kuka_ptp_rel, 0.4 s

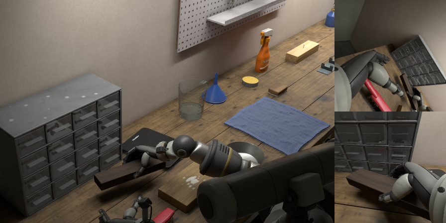R joints 28 52 -1 102 49 -48 56, 669 -381 77, 45 51 -73, 83 -53 14, 49, tips 13 4 105, 17 66 105, 3 64 105, -11 63 102, -23 73 92. L joints 56 14 -42 138 12 -91 136, 542 -58 238, 40 -90 -18, -80 -44 41, 81, tips 13 10 103, 18 -89 104, 3 -89 105, -11 -90 102, -24 -88 86. Torso joints 209. Camera 180 667 1014, 28 -80 -53, -93 -36 5

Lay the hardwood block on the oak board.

R: PTP_REL {A1 -25.15, A2 8.34, A3 20.18, A4 5.52, A5 22.40, A6 6.13, A7 -15.57}
R: GRIP(34.3)
R: SET_thumb({thumb_x -1.8, thumb_y -0.8, thumb_z 1.0})
L: PTP_REL {A1 -0.03, A2 0.04, A3 0.06, A4 -0.04, A5 0.06, A6 0.08, A7 -0.03}
